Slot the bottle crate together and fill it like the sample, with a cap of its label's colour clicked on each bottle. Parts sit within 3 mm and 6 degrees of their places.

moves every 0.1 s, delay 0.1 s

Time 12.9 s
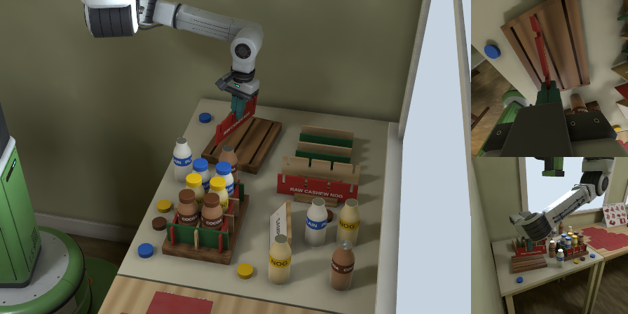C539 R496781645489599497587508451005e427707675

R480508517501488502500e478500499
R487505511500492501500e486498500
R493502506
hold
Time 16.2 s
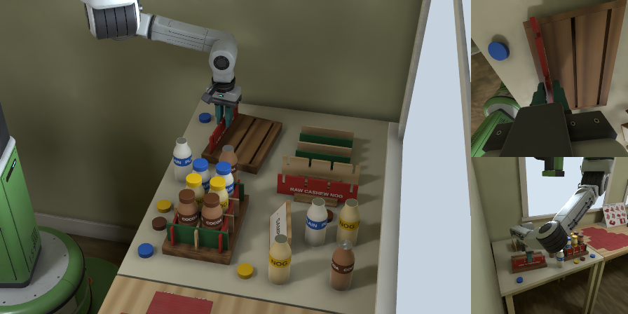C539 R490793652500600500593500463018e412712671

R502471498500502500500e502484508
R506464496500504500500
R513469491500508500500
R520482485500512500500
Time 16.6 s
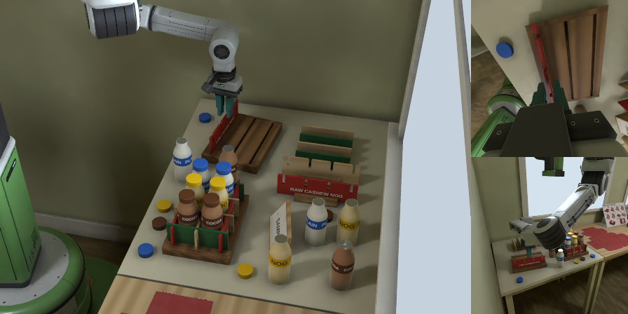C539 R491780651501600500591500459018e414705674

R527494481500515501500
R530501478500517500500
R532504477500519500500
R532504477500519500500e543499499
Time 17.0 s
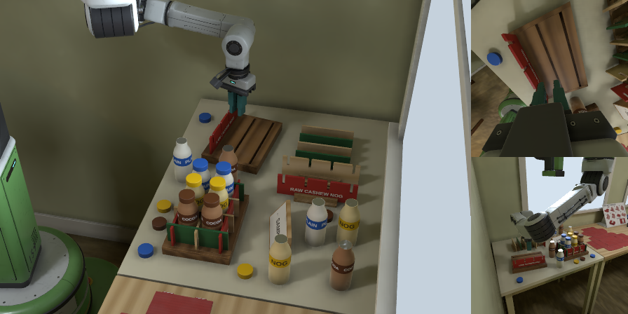C539 R503778643500600500579500439018e431706675

R532504477500519500500
R531505478500519500500
R531505478500519500500
R532504477500518499500
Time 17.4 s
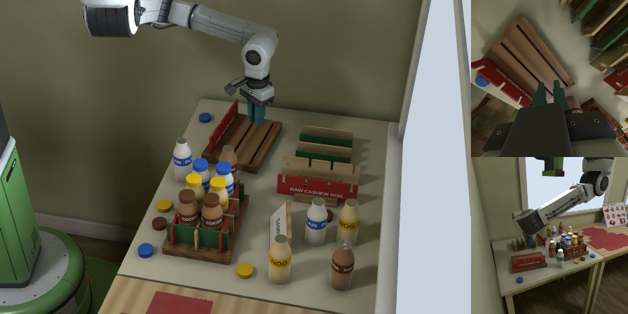C539 R516780633499600500559500419018e449706673

R532504477500518499500
R532504478500519500500e539498487
R531504478500519500500e538497486
R531504477500519499500e536498484
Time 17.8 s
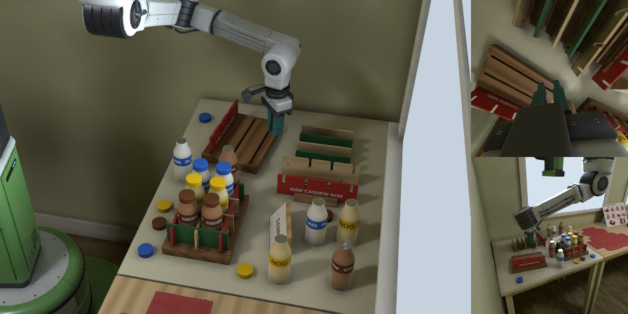C539 R530782623499600500534500406018e465705667

R531505477500518499500e535499481
R532505477500518500500
R532505478500519500500
R531505478500519500500
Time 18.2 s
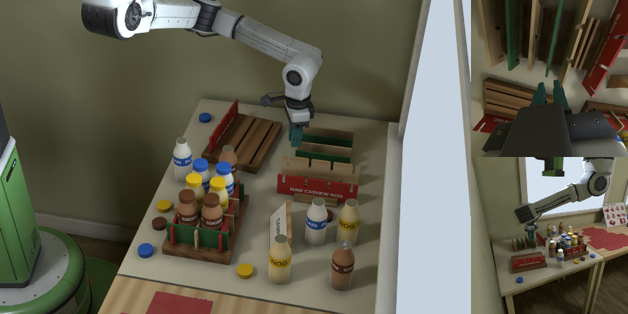C539 R544784613499600500508500400018e480705658

R530505478500518499500
R528505480500516499500
R521504485500512500500
R514502490500508500500
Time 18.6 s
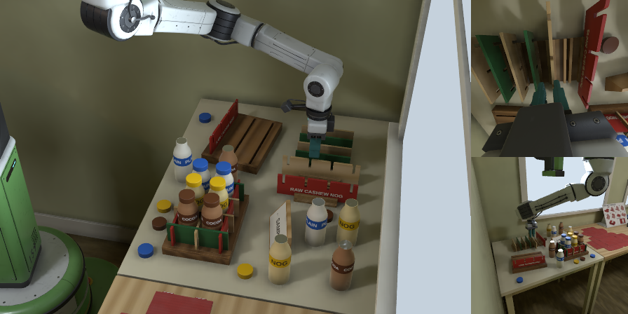C539 R556787604500600500482500402018e491705648

R507501495500504499500
hold
hold
hold
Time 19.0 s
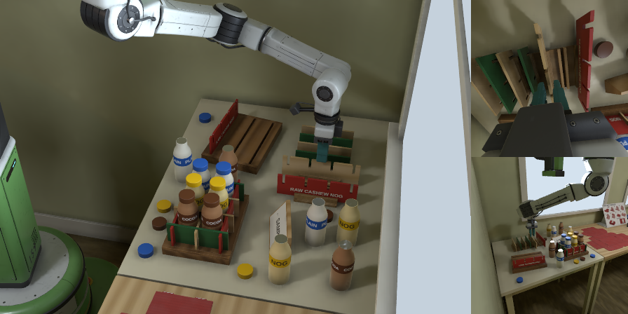C539 R558787602500600500477500403018e492705646

hold
R500509501e501501498
R500518501
R499521500
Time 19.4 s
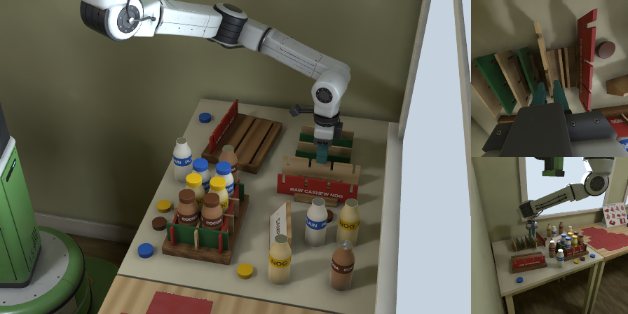C539 R559791603500600500477500403018e492706645

R499517500
R500510500
hold
hold
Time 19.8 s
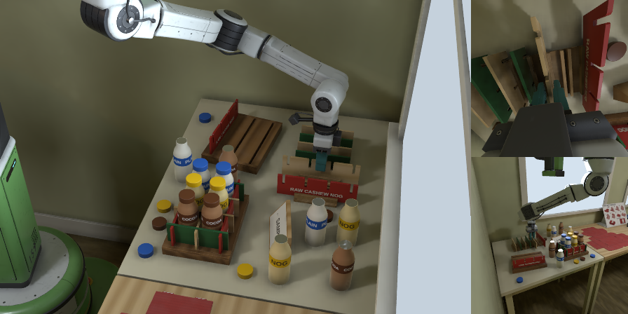C539 R558796603500600500477500403018e492709643

R499499500499501500482
hold
R500499500500500500500
hold
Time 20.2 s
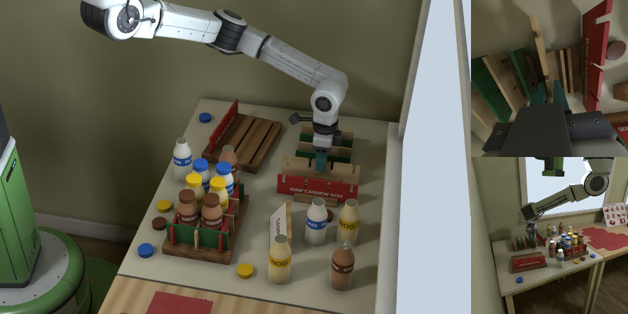C539 R558796603500600500476500403013e492709644

hold
hold
R500499499
R500493499
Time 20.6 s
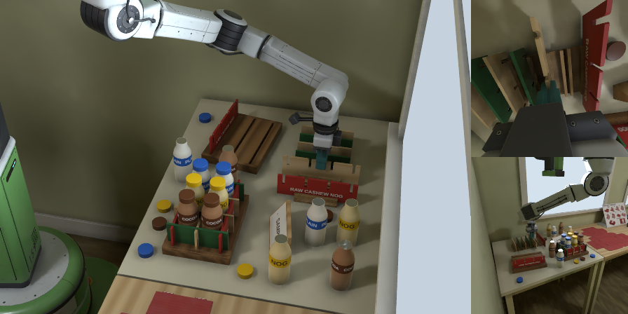C539 R558796603500600500477500403005e492709643

R500484500
R500469500
R500459500e502478512
R500458501e502477512
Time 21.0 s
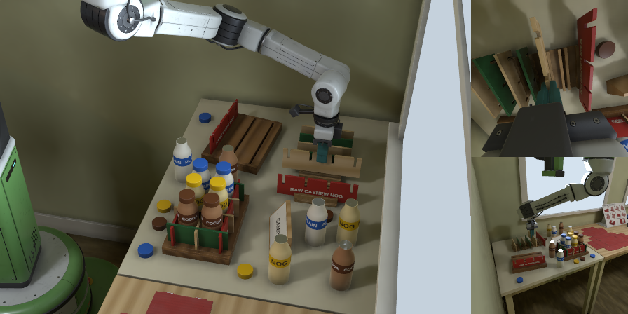C539 R559784603501600500477500403005e492703647

R499465500e502481509
R499476500
R500485500
hold
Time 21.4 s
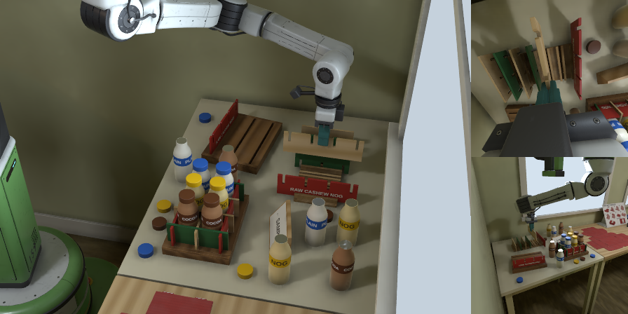C539 R558773603500600500477500403005e493698650

R500498500
hold
hold
R497499503500497500500
R492499506500494501500
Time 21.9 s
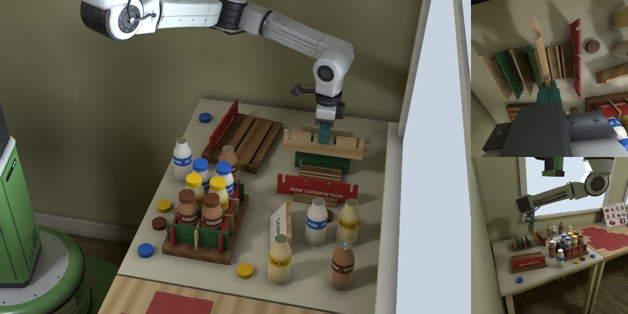C539 R558773603500600500478500402005e492697650

R485499511500490501500
R480498514500486501500
R477497517500483502500
R476498518500482502500
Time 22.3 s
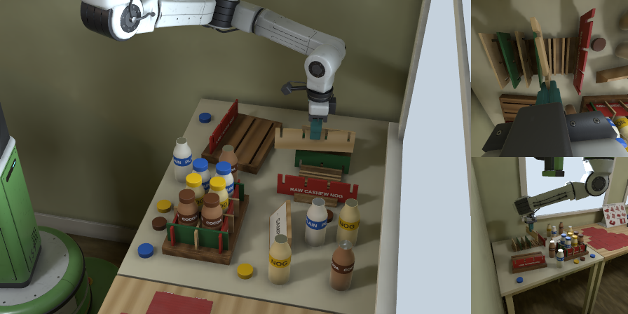C539 R550772609499600500497500400005e485699657

R476498519500481502500e478500517
R476497519500481502500
R476497519500482502500
R475498518500482502500
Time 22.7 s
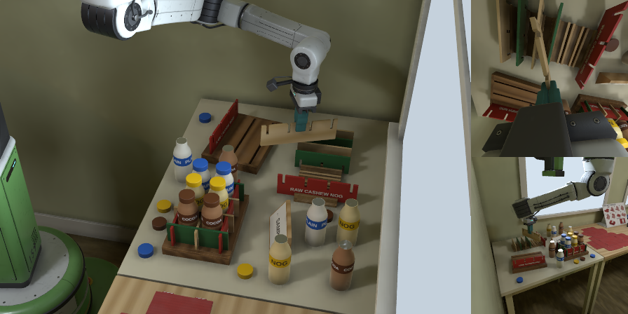C539 R540771617496600499525500403005e475699664

R475498518501482502500
R476498518501482502500
R476498519501482502500e475500512
R476499519501482502500e474499512
